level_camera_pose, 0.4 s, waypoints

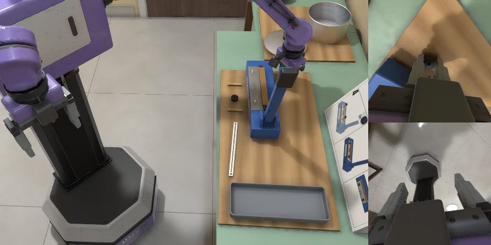R -280 586 449, 0 100 0, -74 0 -67, 94. L 325 926 929, 0 100 0, 47 0 -88, 23. Base. Camera 957, -2 78 63, 100 3 0
R430646362500600500426500433094 L581732482500600500547500412023 B500500500

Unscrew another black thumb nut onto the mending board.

L581732482500600500547500412000
